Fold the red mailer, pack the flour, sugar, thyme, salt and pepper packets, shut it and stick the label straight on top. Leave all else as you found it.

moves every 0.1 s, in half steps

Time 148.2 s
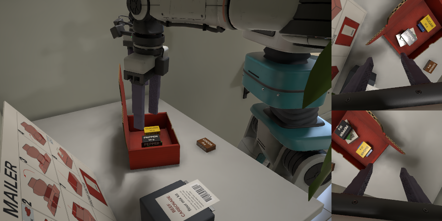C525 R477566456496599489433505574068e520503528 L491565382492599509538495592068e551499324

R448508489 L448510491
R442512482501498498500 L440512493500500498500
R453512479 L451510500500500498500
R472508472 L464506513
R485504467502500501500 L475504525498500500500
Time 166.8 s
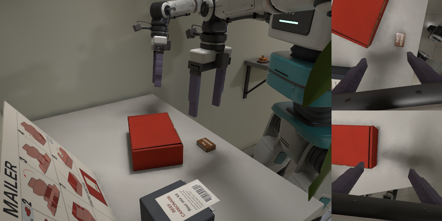C525 R493571466492598479487520597110e548501538 L532569404495600499571504571099e567491337

hold
hold
hold
L504498501
Le500492502
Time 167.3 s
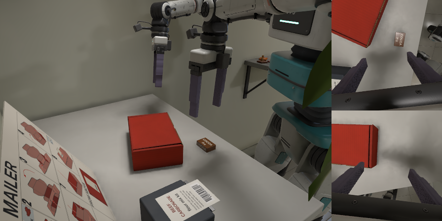C525 R494571466492598479487520597110e547501538 L532570404495600499571504571099e567491337

hold
hold
hold
hold
R485502473500498500460 L500516461482500511460
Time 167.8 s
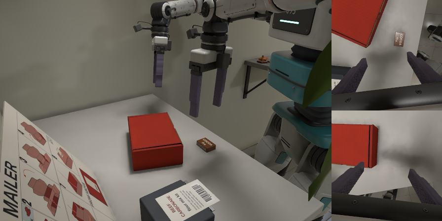C525 R494571466493598479487520597110e547501538 L532570403494600498571506571099e567490338

R469504444500496500460 L502530419465502524460
R466506430500494500460 L502534404457502527460
R466504432500496500460 L502532404457502527500
R465504435500496502460 L503530406457502527460
R465504435500496502460 L503528406457502527462
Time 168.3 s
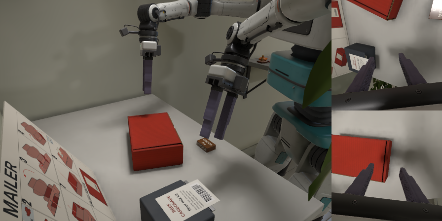C525 R485572450494598479483520597064e541503518 L533578380472589464566545560059e568490337

R465504435499494502460 L503528408457502525500e482512519
R463504435499494502460 L504528410457502525500e477520522
R466506441500496502476 L504524418461502524500
R472504447500498500500 L504520429467502523500
R480502464 L504512451477502516500
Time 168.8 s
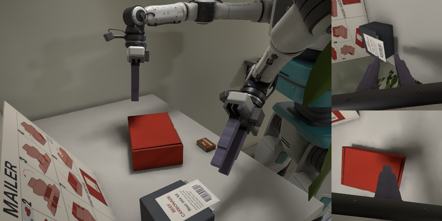C525 R476574432495598479479520596000e540506493 L534586356451559436551579534036e563496342

R487502481 L502506475487500507500
R492500494500500502500 L500502492494500501500
R498500499 L500500498498500500500
hold
hold
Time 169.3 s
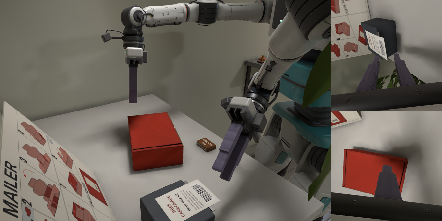C525 R475574430495598479478520596000e540507487 L534586354450556434549581531036e562498343

hold
hold
R498498500
hold
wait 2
L490512492
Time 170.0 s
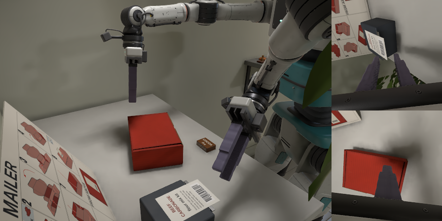C525 R475574430495598479478520596000e541507487 L534586354450556434549581531036e562498343

L478522485500502500500
L473524482
L473520484500502500500
L478514485
L478506487500502500500
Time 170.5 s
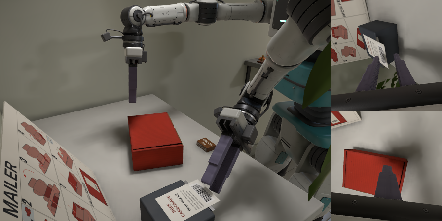C525 R475574430495598479478520596000e541507487 L527591349449555434550581530036e563500342

L479500489e509500485
L483498490e512506481
L490500494e509510485
L493500498500500500478e506508490
L498492499e505502495
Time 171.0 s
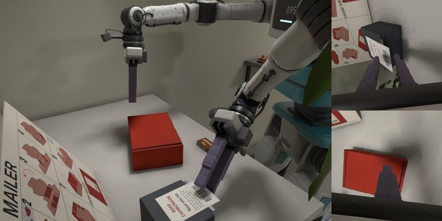C525 R475574430495598479478520596000e541507487 L524591347449556434550581530031e565501338

L500486500500500500464
L500484500
L500494498
R498502500 L502502501
hold
